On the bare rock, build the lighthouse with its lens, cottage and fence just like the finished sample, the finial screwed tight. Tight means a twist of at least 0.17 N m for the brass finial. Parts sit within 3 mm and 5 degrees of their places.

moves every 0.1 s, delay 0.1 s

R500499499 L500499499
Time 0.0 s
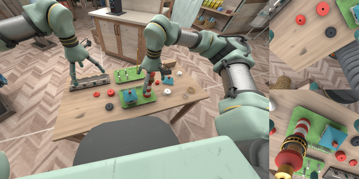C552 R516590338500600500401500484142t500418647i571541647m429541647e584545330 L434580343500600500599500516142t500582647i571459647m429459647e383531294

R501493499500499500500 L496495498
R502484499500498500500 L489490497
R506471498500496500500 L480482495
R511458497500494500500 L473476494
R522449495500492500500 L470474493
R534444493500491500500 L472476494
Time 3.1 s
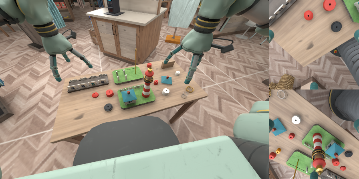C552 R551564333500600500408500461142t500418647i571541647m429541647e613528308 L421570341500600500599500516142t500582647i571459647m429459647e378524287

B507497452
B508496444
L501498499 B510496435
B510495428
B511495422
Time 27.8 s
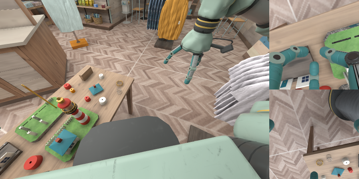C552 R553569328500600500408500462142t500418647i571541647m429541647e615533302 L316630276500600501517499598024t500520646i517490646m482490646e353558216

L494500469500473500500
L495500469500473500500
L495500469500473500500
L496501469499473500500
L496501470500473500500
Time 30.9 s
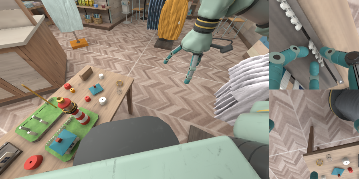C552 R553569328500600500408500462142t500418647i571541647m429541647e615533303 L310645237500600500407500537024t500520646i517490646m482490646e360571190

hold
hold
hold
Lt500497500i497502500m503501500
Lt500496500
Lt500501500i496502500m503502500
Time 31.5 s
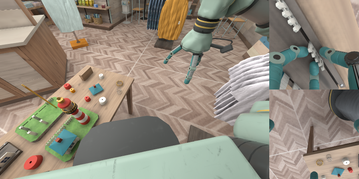C552 R553569328500600500408500462142t500418647i571541647m429541647e614533303 L310647238500600500407500537022t500519646i516490646m483490646e360571191

Li496502500m503502500
Li496502500m503502500
Li497502500m503502500
Li496502500m503502500
Li496502500m503502500
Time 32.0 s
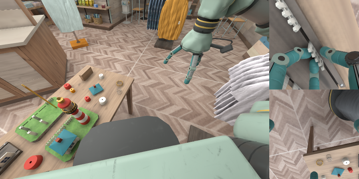C552 R553569328500600500408500462142t500418647i571541647m429541647e614533303 L310647238500600500407500537016t500520646i511493646m488493646e360571191

Lm503502500
Li496502500m504502500
Li496502500
Li497502500m504502500
Li497502500m504502500
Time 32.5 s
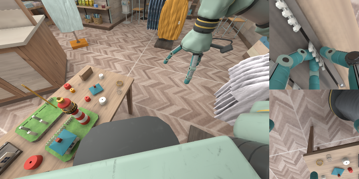C552 R553569328500600500408500462142t500418647i571541647m429541647e614533303 L310647238500600500407500537009t500520646i507496646m492495646e360571191

Li497502500m504502500
Lt500497499i495503497m505502497
Lt500488495i485508490m515508490
Lt500481491i476513481m523513482
Lt500482491i474513480m525513480
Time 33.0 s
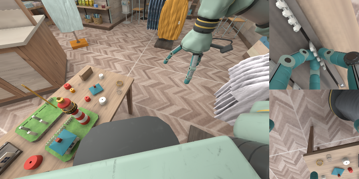C552 R553570328500600500408500462142t500418647i571541647m429541647e614533303 L310647238500600500407500537001t500515644i505499646m494498646e360571191

L501497499i475513480
L501492499
L501485501
L504477509i475513480
L508473520
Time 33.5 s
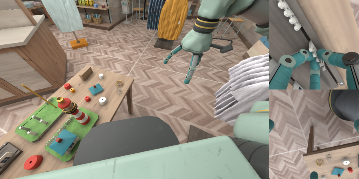C552 R553569328500600500408500462142t500418647i571541647m429541647e615533303 L311645238500600500407500537000t500514644i504499645m494499645e360571190

L514473537501500500500e493492515
L519476551e491492523
L523481562
L525484567501500499500
L526487570
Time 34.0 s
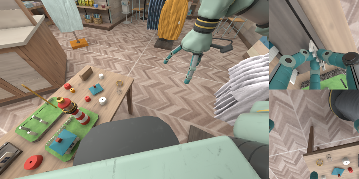C552 R553569328500600500408500462142t500418647i571541647m429541647e615533303 L315637251500600501407500537000t500514644i504499645m494499645e358568195

L527490571502500499500
L527492572
L527494571502500499500
Re499500501 L527496572e495481562
L527498572502500499500e499487563
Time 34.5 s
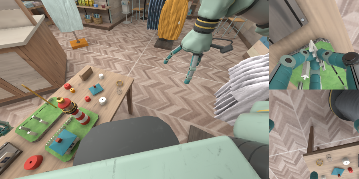C552 R553570328500600500408500462142t500418647i571541647m429541647e615533303 L326634281501600502407500538000t500514644i504499645m494499645e353559215

L528502572502500499500e503492565
L528505571503500499500e506494565
L525507564
L522509555
L517511541502500500500
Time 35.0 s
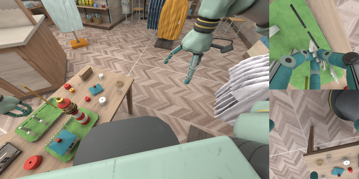C552 R553569328500600500408500462142t500418647i571541647m429541647e615533302 L336635307502600504407501537000t500514644i504499645m494499645e354554238

L512512529
L507509516
L504505508
hold
hold
